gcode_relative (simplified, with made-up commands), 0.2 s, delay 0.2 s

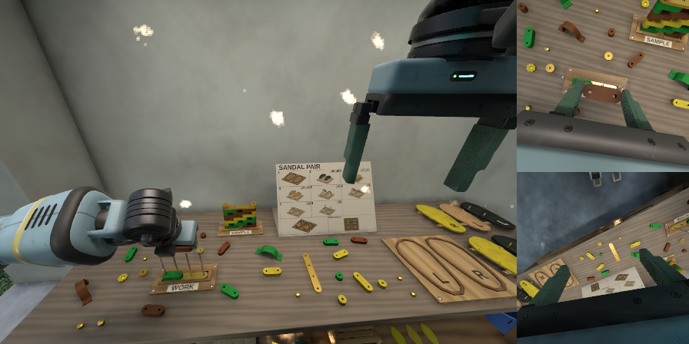R 412 -129 451, 0 0 -100, 0 100 0, 110. L 493 277 170, 45 17 -88, 23 -97 -7, 58. Base. Camera 195 15 547, 89 15 -43, 16 -99 0

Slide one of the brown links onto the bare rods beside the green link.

T2 G91 G1 X-1.0 Y-3.7 Z-1.1 A0.0 B0.0 C0.0 S48.9
